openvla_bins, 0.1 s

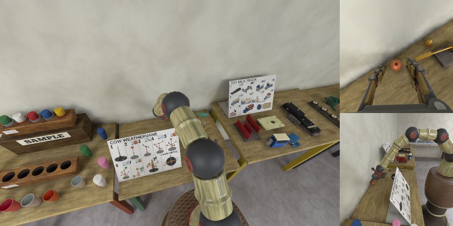R -30 28 1221, 18 15 97, 95 24 -21, 60. Base. Camera 1740, 0 -67 -74

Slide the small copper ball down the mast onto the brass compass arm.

129 130 132 128 128 128 116 128 128 128
